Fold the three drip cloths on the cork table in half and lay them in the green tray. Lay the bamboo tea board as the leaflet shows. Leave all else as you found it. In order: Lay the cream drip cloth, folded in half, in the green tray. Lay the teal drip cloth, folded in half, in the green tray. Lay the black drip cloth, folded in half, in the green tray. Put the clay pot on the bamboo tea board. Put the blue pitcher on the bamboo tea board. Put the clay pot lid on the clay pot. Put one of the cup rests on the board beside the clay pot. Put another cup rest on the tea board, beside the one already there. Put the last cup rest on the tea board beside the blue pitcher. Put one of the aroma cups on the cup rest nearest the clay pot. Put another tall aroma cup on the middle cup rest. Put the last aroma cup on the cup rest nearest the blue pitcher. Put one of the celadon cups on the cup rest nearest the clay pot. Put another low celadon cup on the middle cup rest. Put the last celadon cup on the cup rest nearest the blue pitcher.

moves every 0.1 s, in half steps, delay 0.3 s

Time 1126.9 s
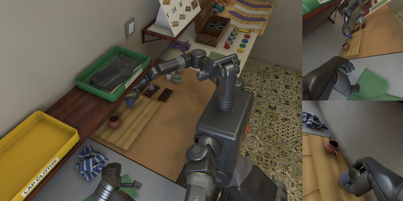C546 R471736487483599497403483485045t515518624i521579625m504579625r488573622l472575610e573693529 L466726356499599510508510401046t515484624i521423625m504422625r487422622l472420609e526674279

R503500502t501514498
R502504501i500491499
R503506500m500496499
R503508500t501513498
R503508500t501512498i499492499m500497499
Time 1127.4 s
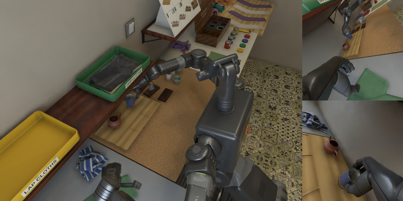C546 R471737487483599497403483485045t515518624i521578625m504579625r488573622l472575610e573694529 L466726356499599510508510401046t515484624i521423625m504422625r487422622l472420609e526674279

R502506501
R503504500t501511498
R503502500
R503502500
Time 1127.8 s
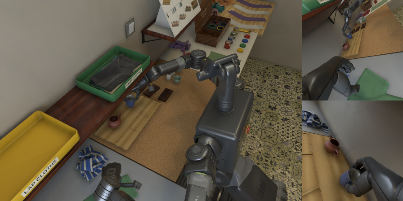C546 R471739487483599497403483485045t515518624i521578625m504579625r488573622l472575610e573695529 L466726356499599510508510401046t515484624i521423625m504422625r487422622l472420609e526674279

Rt501512498
hold
Rt501514498
hold
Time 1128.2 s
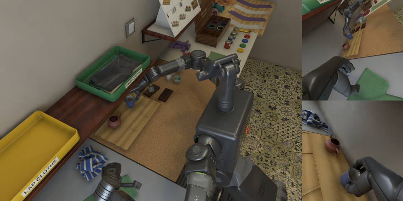C546 R471740487483599497403483485045t515518624i520578625m504579625r488573622l472575610e573695529 L466726356499599510508510401046t515484624i521423625m504422625r487422622l472420609e526674279

hold
Rt500507499i500495500m500498500
Rt500499500i500499500m500499500
Ri500501500m500501500r500501500l500501500
Rt500498500i500501500m500502500r500502500l500502500
Rt500498500i500502500m500503500r500503500l500503500
Rt500497500i500503500m500503500r500504500l500504500
Rt500498500m500501500
Rt500498500i500501500m500499500r500502500l500503500
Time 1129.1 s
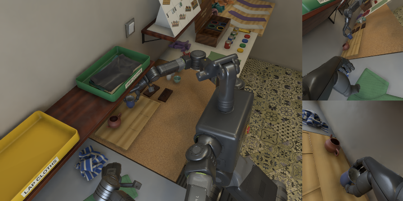C546 R471740487483599497403483485049t515516624i521581625m504581625r488574622l472576610e573695529 L466726356499599510508510401046t515484624i521423625m504422625r487422622l472420609e526674279

Rt500495500i500502500m500501500r500508500l500507500
Ri500501500m500502500
hold
hold
Rt500497500i500503500m500503500r500503500l500503500
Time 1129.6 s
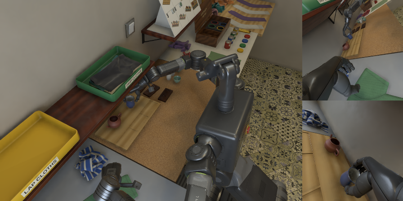C546 R471740487483599497403483485056t515512624i521584625m504582625r488581622l472584610e573695529 L466726356499599510508510401046t515484624i521423625m504422625r487422622l472420609e526674279

Rt500497500
hold
hold
Rt500497500i500503500m500503500r500503500l501503499
Rt500497500
hold
Rr500501500
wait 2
R503484502499500504500t500499500i500501500m500501500r500501500
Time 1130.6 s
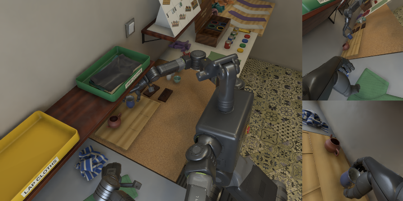C546 R471740487483599497403483485070t515504624i521589625m504589625r488590622l473592608e573695529 L466726356499599510508510401046t515484624i521423625m504422625r487422622l472420609e526674279

R506470502497500510500t500498500m500502500l500501500
R511460506498506513500i500501500r500501500
R519466512499512514500t501500500m501500500l499500500
R534474525499518512500t500501500m500499500
R550482540498522509500t500502500i500498500m500498500r500498500l500499500
R554490551499526504500t500504500e564498518
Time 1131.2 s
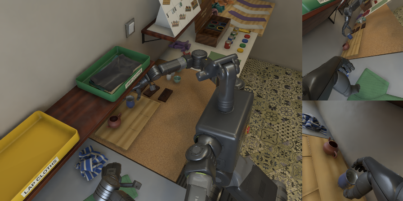C546 R471735487478597497404478486072t515503624i521590625m504591625r488591622l473592608e575695530 L466726356499599510508510401046t515484624i521423625m504422625r487422622l472420609e526674279

R550494553500526503500t500502500m500498500l500499500e553494512
R545500554500526500500t500502500m500499500r500498500
R544502555500526497500t500507500i500496500m500497500r500496500l499501499
R542502557500526497500t500503500m500497500l499502499
